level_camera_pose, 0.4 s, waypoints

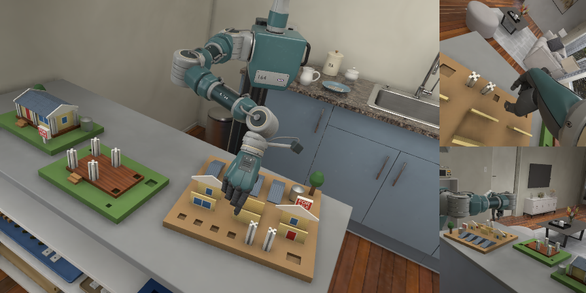R 138 551 613, -3 100 1, -35 0 -94, 19, tips 15 23 125, 15 71 126, 6 44 74, -10 40 66, -21 39 59. Base. Camera 1538, 8 53 85, 99 -15 0
R535638403497600501465500406019t500500500i500500500m500500500r500500500l500500500 B500500500

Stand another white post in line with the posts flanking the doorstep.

R545640397499600500466500406019i500501500l500500499
